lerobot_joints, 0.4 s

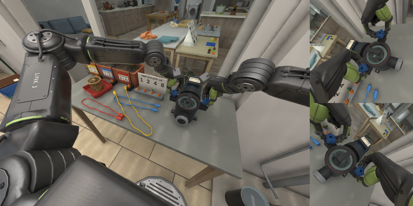R joints 108 32 -97 109 72 -69 65, 496 -48 149, 0 0 -100, 95 30 0, 27, tips 13 25 124, 23 68 125, 5 68 124, -10 41 57, -22 41 52. L joints 116 44 -109 109 88 -52 34, 495 107 151, 0 0 -100, -82 57 1, 27, tips 17 -26 124, 24 -67 125, 7 -69 125, -9 -41 57, -21 -40 52. Torso joints 311. Base. Head 24 46. Camera 95 32 481, 63 28 -72, 41 -91 0
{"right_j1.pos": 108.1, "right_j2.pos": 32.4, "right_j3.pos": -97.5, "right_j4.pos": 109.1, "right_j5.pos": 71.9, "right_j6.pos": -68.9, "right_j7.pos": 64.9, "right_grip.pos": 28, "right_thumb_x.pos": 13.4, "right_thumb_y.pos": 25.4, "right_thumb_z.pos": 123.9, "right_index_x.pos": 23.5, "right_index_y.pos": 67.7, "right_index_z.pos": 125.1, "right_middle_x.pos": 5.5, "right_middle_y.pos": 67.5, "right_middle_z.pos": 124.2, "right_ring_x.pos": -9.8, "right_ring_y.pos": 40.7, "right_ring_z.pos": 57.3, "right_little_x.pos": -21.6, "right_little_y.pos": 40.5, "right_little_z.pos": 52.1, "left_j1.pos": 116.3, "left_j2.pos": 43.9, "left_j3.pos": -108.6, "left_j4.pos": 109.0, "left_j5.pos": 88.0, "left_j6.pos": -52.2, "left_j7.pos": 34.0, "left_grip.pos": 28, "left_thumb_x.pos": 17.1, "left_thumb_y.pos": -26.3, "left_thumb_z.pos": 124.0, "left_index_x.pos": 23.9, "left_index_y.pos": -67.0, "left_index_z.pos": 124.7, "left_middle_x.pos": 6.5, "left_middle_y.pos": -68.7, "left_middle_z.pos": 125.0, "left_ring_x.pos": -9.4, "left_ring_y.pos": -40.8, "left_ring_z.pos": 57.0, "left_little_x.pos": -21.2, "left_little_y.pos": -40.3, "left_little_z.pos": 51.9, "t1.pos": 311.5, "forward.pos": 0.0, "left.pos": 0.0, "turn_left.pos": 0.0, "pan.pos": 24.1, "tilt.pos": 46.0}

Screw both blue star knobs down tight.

{"right_j1.pos": 110.8, "right_j2.pos": 19.4, "right_j3.pos": -100.2, "right_j4.pos": 103.2, "right_j5.pos": 72.0, "right_j6.pos": -91.6, "right_j7.pos": 104.5, "right_grip.pos": 13, "right_thumb_x.pos": 18.9, "right_thumb_y.pos": 52.2, "right_thumb_z.pos": 115.2, "right_index_x.pos": 22.0, "right_index_y.pos": 54.8, "right_index_z.pos": 120.7, "right_middle_x.pos": 5.4, "right_middle_y.pos": 56.0, "right_middle_z.pos": 119.9, "right_ring_x.pos": -9.7, "right_ring_y.pos": 42.3, "right_ring_z.pos": 55.9, "right_little_x.pos": -21.8, "right_little_y.pos": 42.2, "right_little_z.pos": 50.6, "left_j1.pos": 98.0, "left_j2.pos": 43.5, "left_j3.pos": -87.1, "left_j4.pos": 93.1, "left_j5.pos": 111.9, "left_j6.pos": -64.2, "left_j7.pos": -26.1, "left_grip.pos": 12, "left_thumb_x.pos": 15.1, "left_thumb_y.pos": -52.1, "left_thumb_z.pos": 115.0, "left_index_x.pos": 22.2, "left_index_y.pos": -56.1, "left_index_z.pos": 121.7, "left_middle_x.pos": 6.0, "left_middle_y.pos": -54.9, "left_middle_z.pos": 120.1, "left_ring_x.pos": -10.2, "left_ring_y.pos": -42.5, "left_ring_z.pos": 56.0, "left_little_x.pos": -21.4, "left_little_y.pos": -41.6, "left_little_z.pos": 50.7, "t1.pos": 312.1, "forward.pos": 0.0, "left.pos": 0.0, "turn_left.pos": 0.0, "pan.pos": 24.0, "tilt.pos": 46.0}
